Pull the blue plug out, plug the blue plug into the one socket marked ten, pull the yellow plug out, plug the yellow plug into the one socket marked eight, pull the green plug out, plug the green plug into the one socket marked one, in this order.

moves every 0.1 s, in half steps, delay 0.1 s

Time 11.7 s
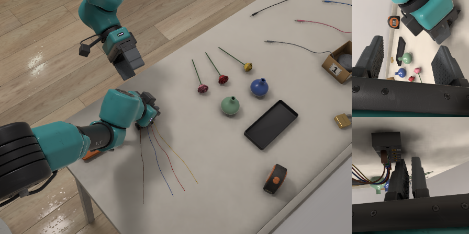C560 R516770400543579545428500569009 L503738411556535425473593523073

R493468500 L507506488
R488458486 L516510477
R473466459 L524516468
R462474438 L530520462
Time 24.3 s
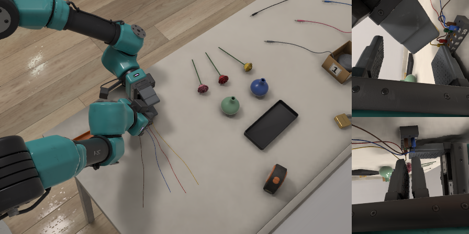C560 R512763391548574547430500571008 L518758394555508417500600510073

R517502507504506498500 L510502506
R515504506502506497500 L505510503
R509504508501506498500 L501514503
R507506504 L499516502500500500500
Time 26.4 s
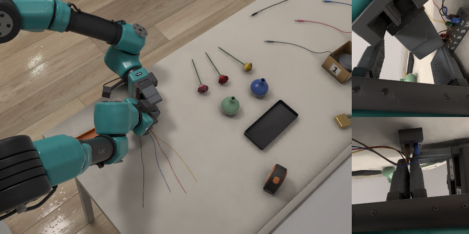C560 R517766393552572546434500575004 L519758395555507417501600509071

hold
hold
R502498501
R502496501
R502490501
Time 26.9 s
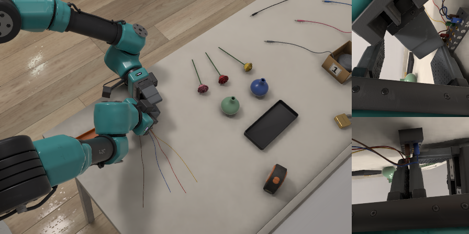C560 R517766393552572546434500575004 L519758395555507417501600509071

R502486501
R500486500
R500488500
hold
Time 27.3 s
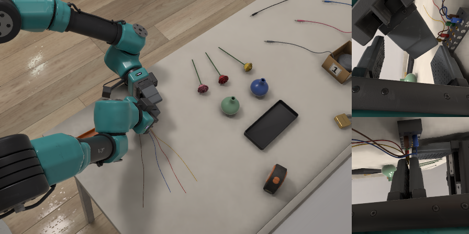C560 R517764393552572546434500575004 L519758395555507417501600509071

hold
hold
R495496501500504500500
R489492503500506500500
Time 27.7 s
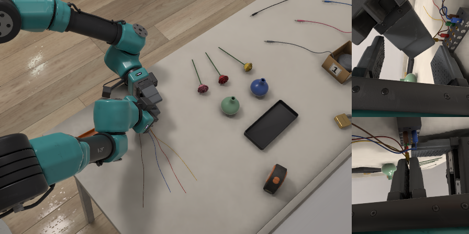C560 R517764393552572546434500575004 L519758395555507417501600509071

R487492502500508500500
R487498499500508500500
R486504496500508500500
R491508495500508500500
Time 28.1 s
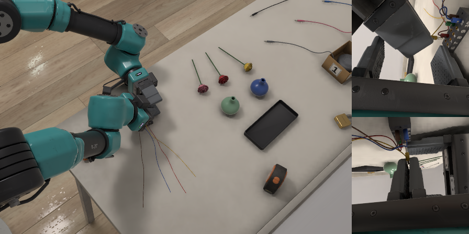C560 R514762393555572544438500578004 L519758395555507417501600509071

R495508497
R498506499
hold
hold
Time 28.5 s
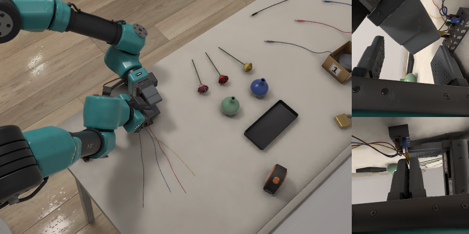C560 R513763392556572542441500580004 L519758395555507417501600509071

hold
R500504500
R500508500
R500512500
R500514500
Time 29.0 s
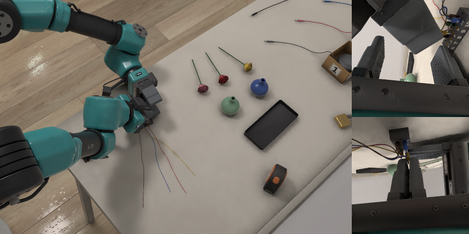C560 R513764392556572542440500580004 L519758395555507417501600509071

R498518499
R497520501
R497520498
hold
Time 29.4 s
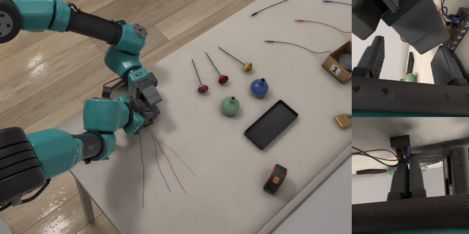C560 R513766392557571542441500580004 L519758395555507417501600509071

R498514499
hold
R500510500
R500504500
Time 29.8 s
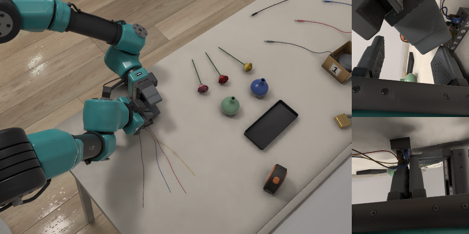C560 R513766392557571542441500580004 L519758395555507417501600509071

hold
hold
R500504500499500502510
R500504500499500502506
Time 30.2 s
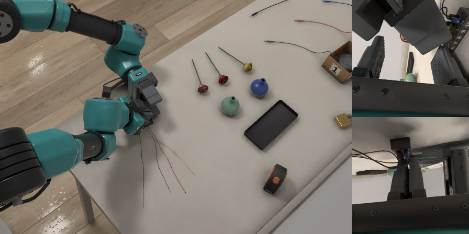C560 R513767392556571542441500580005 L519758395555507417501600509071

hold
hold
hold
hold
R500492500
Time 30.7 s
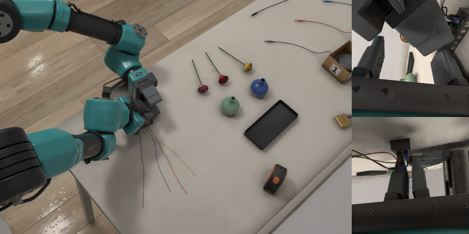C560 R512767392556572541441500580009 L519758395555507417501600509071

R500486500 L498518499
R501484498 L498510499
R499486497 L498504499
R499488495 L499498497
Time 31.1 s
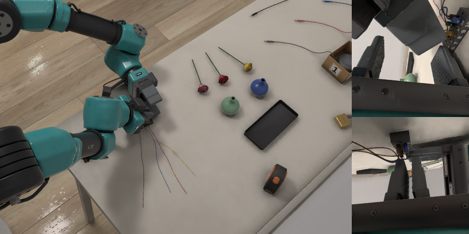C560 R513764392556572541441500580009 L519758395555507417501600509072

R498492492 L498494496
R499498490 L492494493
R499502490 L491498492
R501504494 L493508496
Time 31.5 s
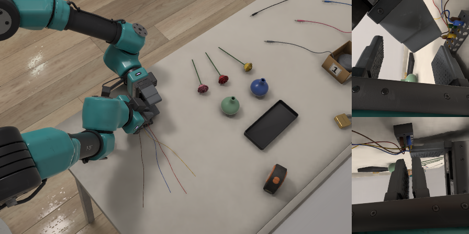C560 R512763391556572541441500580009 L519757395555508417501599510073

R502504497 L496516500
R500508500 L496520500
R500508500 L496526500
L496526500
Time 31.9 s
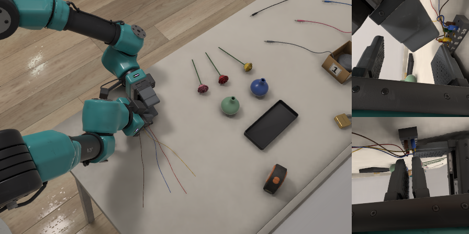C560 R512764390556572541441500580009 L518758394555508417501600510071

hold
hold
hold
hold
hold
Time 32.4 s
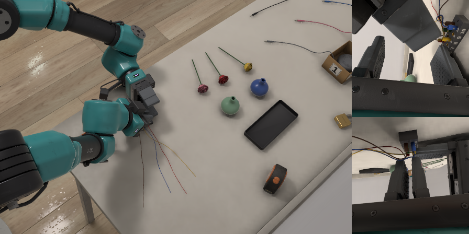C560 R512764390556572541441500580009 L518758394555506417502600509070

hold
hold
hold
hold
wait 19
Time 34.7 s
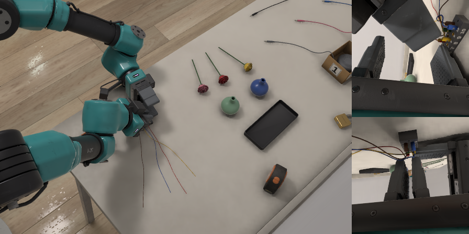C560 R512764390556572541441500580009 L518758394555506417502600508070

hold
hold
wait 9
R498500496500514500500
R494502494500524500500
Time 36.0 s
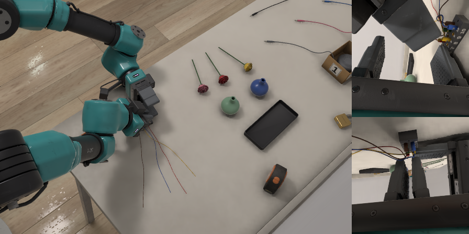C560 R512764389556572541442500581009 L518758394555506417502600508070

R496506495500520500500
R499510497498512499500
R502508501
R502508504500498500500
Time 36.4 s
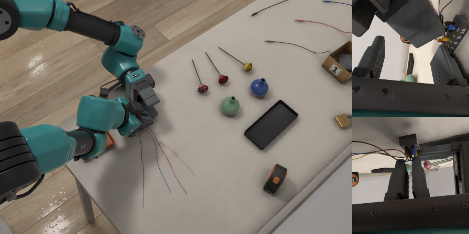C560 R511765389561572533452501588009 L518758394555506417502600508070

R504506505500490500500
R504506505500484500500
R502504504500484500500
R501504503500486500500
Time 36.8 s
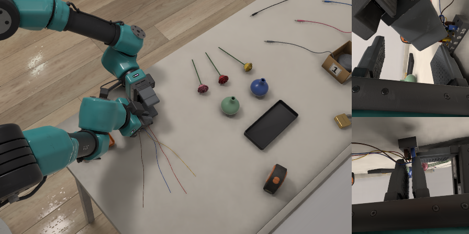C560 R512766389559572538445501584009 L518758394555506417502600508070

R502504501
hold
hold
hold
hold
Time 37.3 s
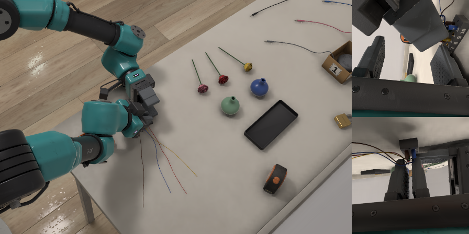C560 R512766390557572540442501581009 L518758394555506417502600508070

hold
hold
hold
hold
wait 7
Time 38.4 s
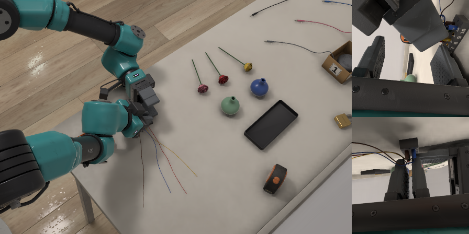C560 R512766390557572540442501581009 L518758394555506417502600508070

hold
hold
hold
hold
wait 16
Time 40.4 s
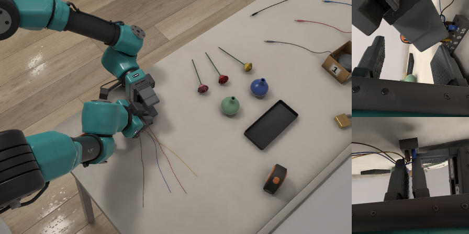C560 R512766390557572540442501581009 L518758394555506417502600508070

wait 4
R502502501500500500491
hold
hold
hold
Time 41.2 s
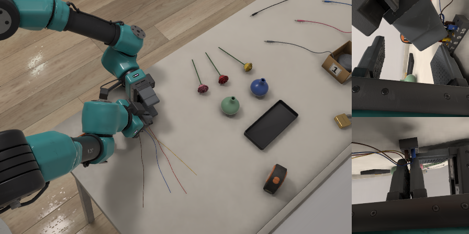C560 R512766390557572541442500581004 L518758394555506417502600508070

hold
hold
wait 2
R502498501
R502494501
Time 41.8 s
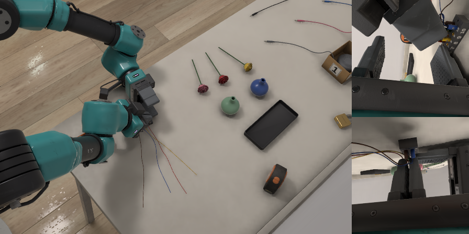C560 R512766390557572541442500581003 L518758394555506417502600508070

R502490501
R503486499
R500482500
R500482500
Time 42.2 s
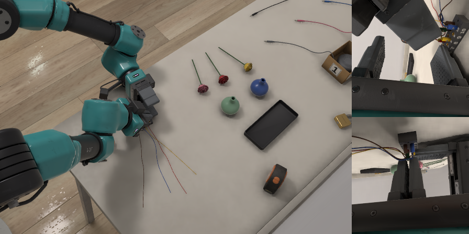C560 R512764390557572540442500581003 L518758394555506417502600508070

R500490500
hold
R500500500
hold
hold
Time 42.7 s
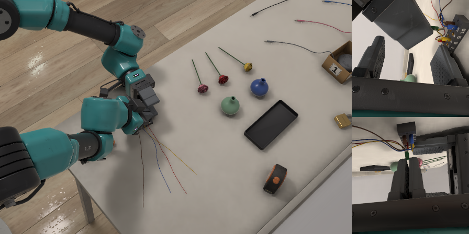C560 R512762390557572540442501581003 L518758394555506417502600508070

hold
hold
hold
hold
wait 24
